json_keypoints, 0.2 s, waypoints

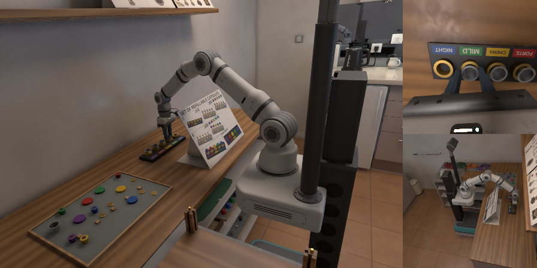R 693 -127 54, 0 0 -100, -10 99 0, 35. Base. Camera -135 900 625, 47 -79 -40, -87 -48 -8
{"arm": {"points": [693.8, -127.2, 174.2, 696.1, -154.4, 54.1, 690.6, -99.8, 54.2]}, "base": [0.0, 0.0, 0.000]}

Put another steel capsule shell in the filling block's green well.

{"arm": {"points": [694.0, -127.2, 171.8, 697.0, -161.8, 51.8, 690.0, -92.4, 51.9]}}
